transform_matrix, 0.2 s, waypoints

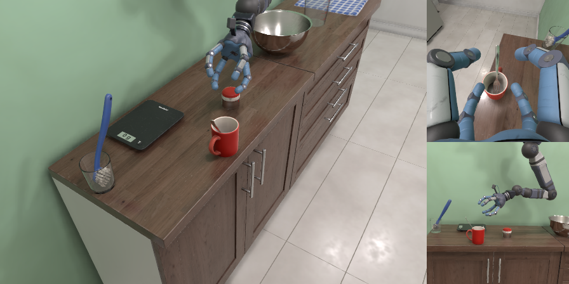R 285 79 220, 86 24 -45, -12 -77 -63, 75, tips 0 -45 147, 45 0 147, 0 45 147, -45 0 147. Base. Camera 981 545 735, -60 -45 -66, -57 82 -4
matrix: 0.498 -0.122 0.858 0.285 -0.597 -0.766 0.237 0.079 0.629 -0.631 -0.455 0.220; gripper: 0.075; thumb: 0.000 -0.045 0.147; index: 0.045 0.000 0.147; middle: 0.000 0.045 0.147; ring: -0.045 0.000 0.147
base: 0.000 0.000 0.000

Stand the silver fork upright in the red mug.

done
